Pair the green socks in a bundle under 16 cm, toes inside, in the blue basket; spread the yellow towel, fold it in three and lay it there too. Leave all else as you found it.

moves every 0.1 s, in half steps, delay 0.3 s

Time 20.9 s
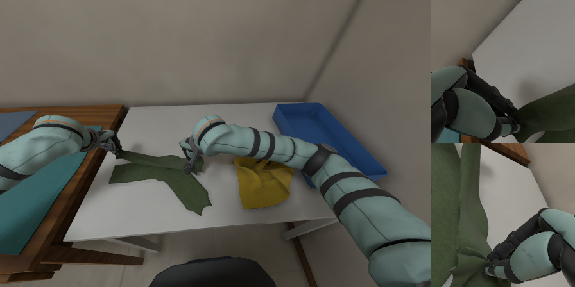C550 R481602317500600500432500573000t513530606i517541605m506540605e569578299 L416604326500600501517501401000t513470605i518458605m503459606e372570245 E494537

R471494489498482500500 L493528476
R466478504500474500500 L497516486
R459468516500468502500 L500506494
R455468524500464502500 Lt502478491i498512494m501506496
R451478524500462502500 Lt501490496i499500499m500496499
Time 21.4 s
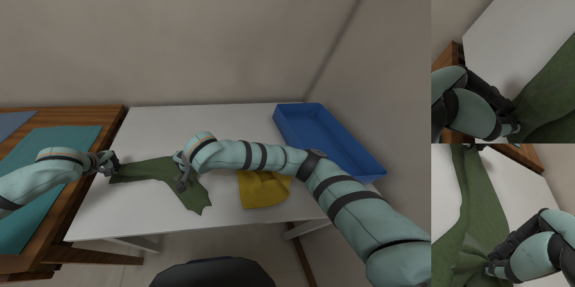C550 R474605310501600500425501566000t513530606i517541605m506540605e563580299 L412617317500600500517500401000t513470605i518458605m503459606e370573234 E494537

R449488524500462502500 Lt500508499i500483501m500486500
R449496526500462502500 Lt500517499i500479500m499478500
R449506526502462502500 Lt500521500i500477499m500480500
R451514522502462502500 Lt500514500i500487499
R455524518500462502500 Lt500505500i500495500
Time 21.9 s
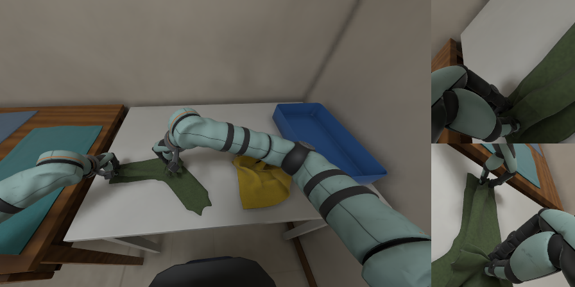C550 R462600315500600499408501539000t514530606i517541605m506539605e554576301 L412618316500600500517500401002t512469604i518454606m504454605e370573234 E494537

R461536514500462502500
R468542510502464500500
R474542505502468500500 L502494498500504500500
R480536503502476502500t501522491i499487494m498494497 L502490498502508500500
R490522500502484502500t500509496i500500499m498504500 L502486498504514498500
